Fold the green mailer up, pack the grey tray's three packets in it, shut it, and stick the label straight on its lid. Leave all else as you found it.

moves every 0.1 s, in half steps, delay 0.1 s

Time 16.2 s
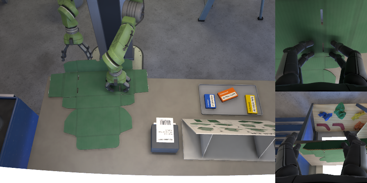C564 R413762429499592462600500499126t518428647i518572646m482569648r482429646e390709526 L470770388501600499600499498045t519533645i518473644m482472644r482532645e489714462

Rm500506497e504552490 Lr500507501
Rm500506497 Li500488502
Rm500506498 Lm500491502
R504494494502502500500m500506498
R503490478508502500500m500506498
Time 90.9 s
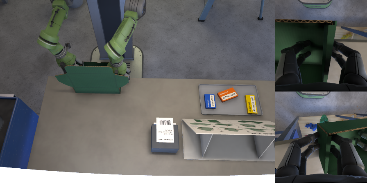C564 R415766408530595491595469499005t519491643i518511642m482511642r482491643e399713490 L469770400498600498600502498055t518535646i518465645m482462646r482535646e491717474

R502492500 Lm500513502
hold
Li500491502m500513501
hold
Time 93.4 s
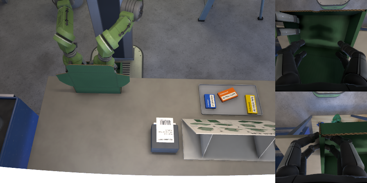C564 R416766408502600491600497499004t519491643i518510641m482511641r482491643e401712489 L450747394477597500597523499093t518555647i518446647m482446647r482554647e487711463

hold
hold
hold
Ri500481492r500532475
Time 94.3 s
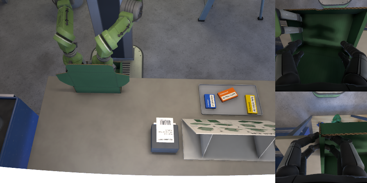C564 R416767408503600491600497499004t519491643i518511642m482511641r482492643e401713489 L449747393476597500597524499106t518561647i518439647m482439647r482561647e487711463

Rt499520487m500477490 L478524493
L456548485t501504500i500496500m500496500r500504500
L452558486
Rr500533474 L462558489t500503500
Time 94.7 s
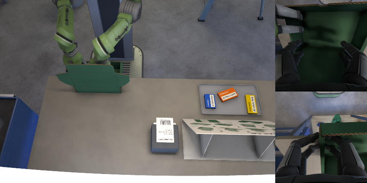C564 R416766408503600491600497499004t518491643i518511642m482511642r482492643e401713489 L444752392476597501597524499107t518562647i518439647m482438647r482562647e485712461

L472556495
L482552501
L486542504
L488528502
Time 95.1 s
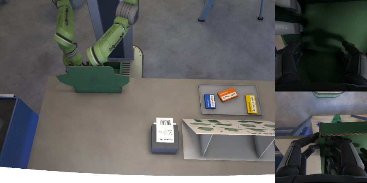C564 R416767408503600491600497499004t518491643i518511642m482511642r482492643e401713489 L438765390476597501597524499113t518565647i518436647m482435647r482565647e482714460

L492520502
Rt500518488i500484494m500480491r500531476 L498518504r500497501
R500498500t500516490i500488496m500483493r500528479 Lt500496501r500495502
R500496500t500511494i500492498m500488496r500521486
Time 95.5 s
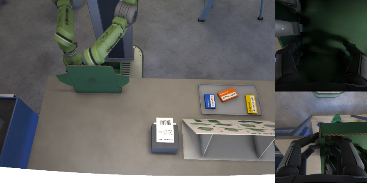C564 R416767408503600491600497499004t518491642i518511642m482511642r482492643e401713489 L436767390478598500598522500116t518568646i518436647m482435647r482568645e481713459

Rt500504498i500497499m500496499r500508496 Lt500495502r500494502
R502496500t500499500i500499500m500499500r500499500 Lt500494502r500494502
R502496500t500498500i500500499m500500499r500499500 Lr500493503
Rt500498500i500501500m500501500r500499500 Lt500495502m500501500r500493502
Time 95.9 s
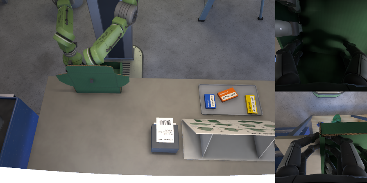C564 R416766408502600491600497499006t518490643i518512643m482512643r482490643e401713489 L436767390479598500598521500116t519567646i518436647m482435647r482567646e481713459

R500498500t500498500i500502500m500502500r500499500 Lt500493502i500506501m500507501r500489502
Rt500497500i500503500m500503500r500497500 Lt500489502i500512502m500513502r500484503
Ri500503500m500503500 Li500513502m500512502
Rt500498500i500502500m500502500r500497500 Lt500490502i500507501m500506501r500490502
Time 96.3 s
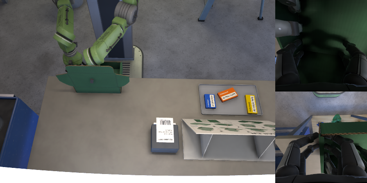C564 R416766408502600491600498499011t518487643i518514643m482514643r482488644e401712489 L436767390479598500598521500110t519566646i518440648m482441648r482563647e481713459

Rt500495502i500504502m500504502r500493502 Lt500494501i500499500m500499500r500494502
R498494500t500493503i500505503m500505503r500492503 Lt500497501i500495499m500495499r500496501
R498470502504500500500t500493503i500506503m500506503r500493502 Li500494499m500494499r500498501
R498442504506500500500t500495502m500505502r500495501 Lt499500500i500494499m500494499r500499501
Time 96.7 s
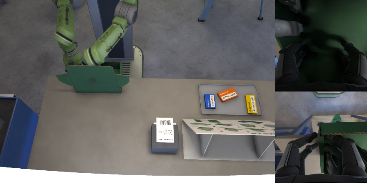C564 R416765408502600491600498499021t518482645i518518644m482518644r482482645e401712489 L436767390479598499598521500101t519562647i518445649m482445649r482562647e481713459

R498428504506500500500i500503501 Li500495499m500495499r500499501
R494430504508500502500 Lt499500500
R486460498 Li500497499m500497499
R478494493 Lr500499500
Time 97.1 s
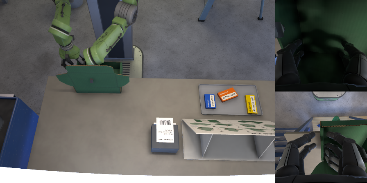C564 R416751409502600495600498499030t518477647i518523646m482523646r482477646e401706486 L436767390479598499598521499108t518563647i518439648m482439647r482564647e481713460

R482518495i500501500
R494528498 L502516504502500508500
R500530500 Lm500499500
R502528502i500501501 L502516506t500499500r500499501
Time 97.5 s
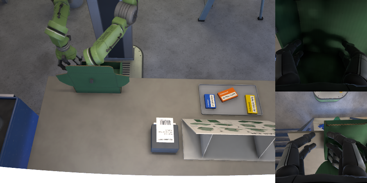C564 R412753408502600496600498499030t518477647i518523646m482523646r482477646e401707485 L435767390478598500598522500111t518564646i518437647m482438647r482564646e481713459

R500526502m500501501
R498518502i500503503m500502501
R496494502i500504504 Li500499500
R490466504500500502500i500505505 L502514504500500506500
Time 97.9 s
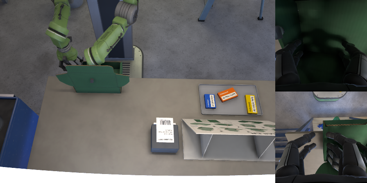C564 R413755408503600496600497499028t518477647i518521644m482524647r482477646e401707485 L436766390478597499597522499111t518564646i518437647m482437647r482564646e481713459

R472448507496500498500 L512504504488496506500
R456444511492500498500i500499500m500499500 L520490503476494507500
R468464511 L518490503480496505500t500502501i500499500m500499500r500501500
R490486506498500500500
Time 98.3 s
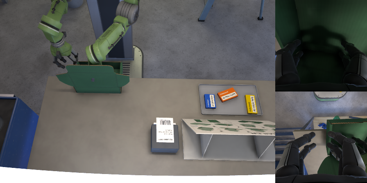C564 R407746409504600493600496499033t518477647i518526648m482524647r482477646e400705488 L437766389477597490597523500110t519562646i518437647m482437647r482564647e483716465

Ri500499499 Lt500501500
hold
hold
L500498502
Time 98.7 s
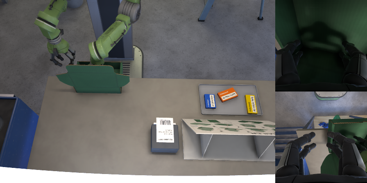C564 R406744410504600493600496499031t518477647i518524647m482523647r482477646e399704488 L438765389476596487597524500113t519564647i518436647m482436647r482564647e485717467

L500496504
hold
hold
hold
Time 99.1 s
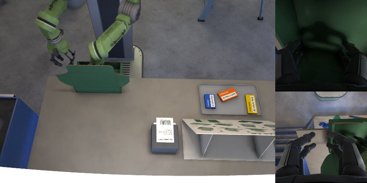C564 R406744410504600493600496499031t518477647i518524647m482523647r482477646e399704488 L438765389476596487597524500113t519564647i518436647m482436647r482564647e485717467

R500500502
hold
L500498486
L501498460
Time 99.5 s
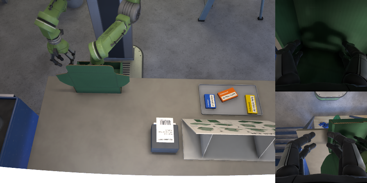C564 R405744410504600493600496499031t518477647i518524647m482523647r482477646e399704488 L438765389476596487597524500113t519564647i518436647m482436647r482564647e485717467

L502498440
L502500434500502500500
L502500434
L502498436
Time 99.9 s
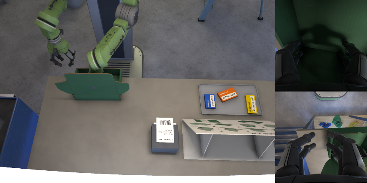C564 R405744410504600493600496499031t518477647i518524647m482523647r482477646e399704488 L438765376476596488597524499113t519564647i518436647m482436647r482564647e482713457

L502494448
L507488466
L512480492
L517472519
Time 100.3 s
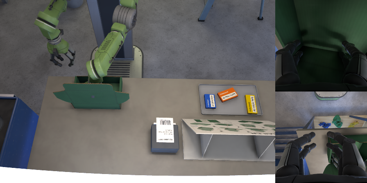C564 R405744410504600493600496499031t518477647i518524647m482523647r482477646e399704489 L439763366476596488597524499113t519564647i518436647m482436647r482564647e480706447

L519472531500500500500t500495500i500504500m500504500r500495500
L521474525502502500500
L523474517t500495500i500504500m500504500
L523476517504500500500i500504500m500504500r500495500
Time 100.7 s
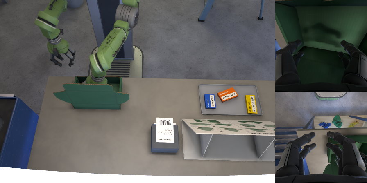C564 R405744410504600493600496499031t518477647i518524647m482523647r482477646e399704489 L443758371476596488597524498105t519560647i518439647m482439647r482560647e482709450

L521476517504500500500t500493500i500509500m500509500r500495500
L521476517t500492500i500504500m500504500r500495500
R506500486 L523476517504502500500t500491500i500507500m500508500r500492500
R511500458502500500500 L523476515t500493500m500504500r500495500
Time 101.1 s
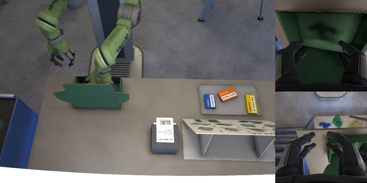C564 R406744410504600493600496499031t518477647i518524647m482523647r482477646e399704488 L448753374475596490597525498092t519553647i518445647m482445647r482555647e484709453

R514502436 L526482513504500496500t500495500i500509500m500510500r500491500
R516502427502500502500 L530486509504500494500t500495500i500504500m500505500r500495500
R518502429e510494428 L534488505504500492500t500495500i500508500m500508500r500491500
R518500431500500502500e510492430 L536492505504500490500t500494500i500504500r500495500
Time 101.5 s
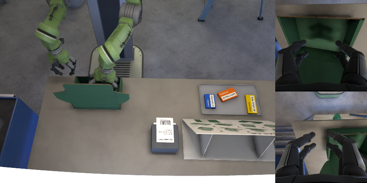C564 R408745395503600495600497499031t518477647i518524647m482523647r482477646e401702475 L454749376478597492598522499078t519545647i518452647m482453647r482547647e486708453

R516500431e510488430 L538494505502500490500t500494500i500509500m500509500r500491500
R516500431500500500500e510484430 L540494505502500488500t500494500i500505500m500505500r500495500
R512500448e508488444 L542496505504500488500t500490500i500509500m500509500r500491500
R507498476 L540494503504502488500t500495500i500505500m500505500r500495500
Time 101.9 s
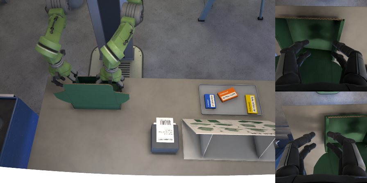C564 R412746380503600497600497498031t518477647i518524647m482523647r482477646e403699460 L463748377486599494599514499063t519538647i518460647m482461647r482539647e488708453

L540494503502502488500t500495500i500509500m500509500r500491500
R500498504 L540492505502500488500t500495500i500505500m500505500r500495500
L540494505502500488500i500509500m500505500r500491500
L540496503502500488500t500495500i500506500m500505500r500495500
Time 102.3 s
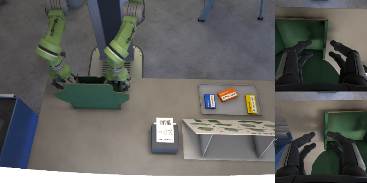C564 R412746379503600496600497498031t518477647i518524647m482523647r482477646e403699457 L472747377495600496600505498047t519530647i518468647m482469647r482531647e489706453

L532496503502500492500t500495500i500506500m500505500r500495500
Lt500495500i500505500m500506500r500496500
Lt500496499i500506498m500506498r500494498
Lt500490497i500516495m500515495r500484495
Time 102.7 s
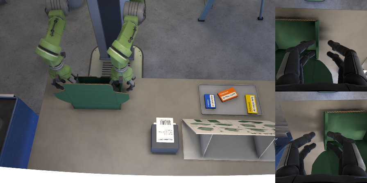C564 R412746378503600496600497498031t518477647i518524647m482523647r482477646e403699457 L477746377499600497600501498034t519524647i518475647m482475647r482525647e490705453

L500498502t500499500i500501500m500501500r500500501
Lt500502501r500504502
R500502502 L500502502
R502512504 L502512506i500496501
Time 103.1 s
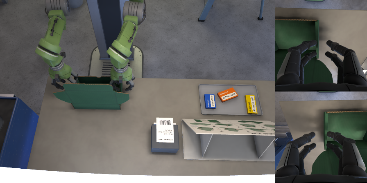C564 R412746379503600496600497498031t518477647i518524647m482523647r482477646e403699457 L477746377499600496600501498028t519522646i518479646m482478646r482522647e490705453

R504522508 L504522508r500501500
R506528510 L506528508m500499500
R506528510 L504528508
R502526506 L504526508
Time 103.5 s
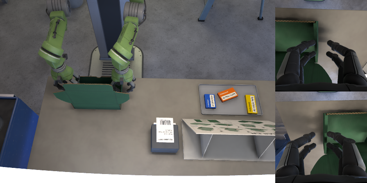C564 R413751380503600496600497499031t518477647i518524647m482523647r482477646e403701458 L478752378499600497600501498031t519523647i518476647m482477646r482524647e491707454

R500526504 L502524504
R500526502 L502528504
R500526500 L504536504
R498522500502502502500 L506536502
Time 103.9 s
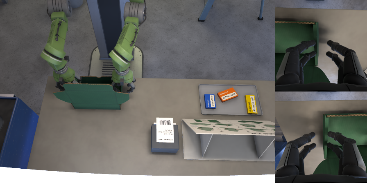C564 R413756380503600495600497498033t518477647i518526647m482525647r482477646e403703459 L478754378498600496600502498031t519523647i518477644m482477646r482524647e491709455

R498512498 L506534504502500496500i500498504m500499501
Ri500497499m500497499 L508534504i500497505
Ri500496499m500496499 Li500496506m500500501
Li500495507
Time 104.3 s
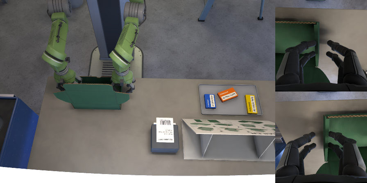C564 R413758381503600496600497498033t518477647i518526647m482526647r482477646e403704458 L477755378497600496600503498029t519523647i518479642m482476647r482524647e491709454

Ri500495500m500495499
Li500494508
Ri500495499m500495499 L510532504i500493508
R498498498i500495499m500494499 L510530504i500492509
R498482498i500494499 L510514504i500491508m500501499
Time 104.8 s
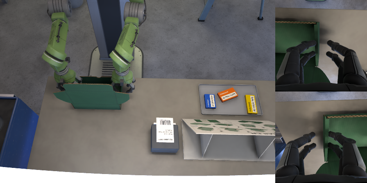C564 R413758381503600496600497498033t518477647i518525647m482526647r482477646e403704458 L477755378497600497600503498029t519523647i518479644m482475647r482524647e491709454

R498462498 L508494504i500490507
R498450498i500493498m500493498 L504478504i500490505
R498448500 L500466504
R498466504i500499499m500497499 L498470506i500499500
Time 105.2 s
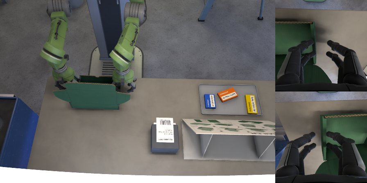C564 R414751380502600496600498498028t518477647i518521646m482521646r482477646e403701458 L478751378499600498600501498038t519523647i518470652m482477646r482524647e491708454

R498486506i500503501m500502501 Li500505496
Ri500504501m500504501 L500496504i500507495
R500500502
hold
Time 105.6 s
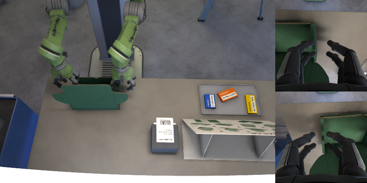C564 R413747380502600496600498498030t518477647i518522646m482522646r482477646e403700458 L478748379499600497600501498033t519523647i518475648m482477646r482524647e491706454

hold
hold
L500500502
hold
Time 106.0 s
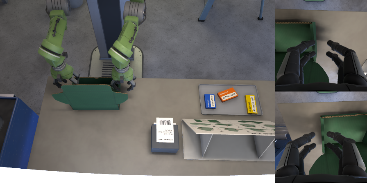C564 R413748380502600496600498498030t518477647i518523647m482523646r482477646e403700458 L478748378499600497600500498032t519523647i518476647m482477646r482524647e491706454

hold
hold
R494508498500498500500
R488516494500496500500
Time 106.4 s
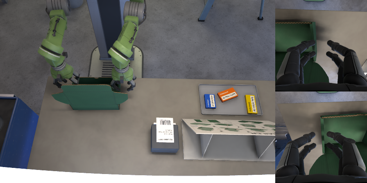C564 R413748380502600496600498498030t518477647i518523647m482523646r482477646e403700458 L478749378499600497600500498032t519523647i518476647m482477646r482524647e491706454

R486518494
R486518494498496500500
R492520496
R498522502
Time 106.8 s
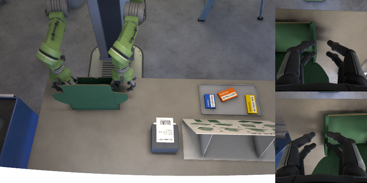C564 R410752378502600496600498501030t518477647i518523647m482523646r482477646e402701457 L478749378500600497600500498032t519523647i518476647m482477646r482524647e491706454

R500524502
R498532504
R496534504i500503503
R496532504i500505505
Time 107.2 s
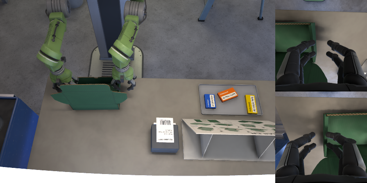C564 R411754378503600495600497501026t518477647i518519642m482523646r482477646e402702457 L479748379499600496600501498032t519523647i518476647m482477646r482524647e491706454

R496530504i500509507
hold
Ri500501500
hold
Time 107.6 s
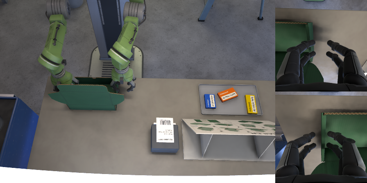C564 R410759378503600497600497501033t518477647i518526648m482523646r482477646e402703457 L478749378500600497600500498032t519523647i518476647m482477646r482524647e491706454

hold
Ri500499499 L502498504
R498494500 L506498506
R498466500 L535486525498500500500
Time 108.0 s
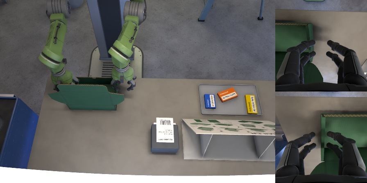C564 R410758379502600496600498501031t518477647i518524647m482523646r482477646e402704458 L479748379499600497600500498032t519523647i518476647m482477646r482524647e491706454

R492436506 L568470548494500502500
R471436523498496500500 L582462561494500504500
R445454538498490500500 L584462565494500502500
R425470546498488500500 L582462561494500502500
